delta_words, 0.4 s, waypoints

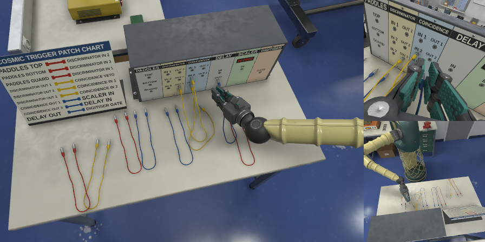R 155 811 511, -48 34 81, 86 0 51, 11. Camera 989, 2 90 44, 100 -2 0

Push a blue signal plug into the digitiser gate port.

R right 135 down 33 away 53 cw 12 close 11
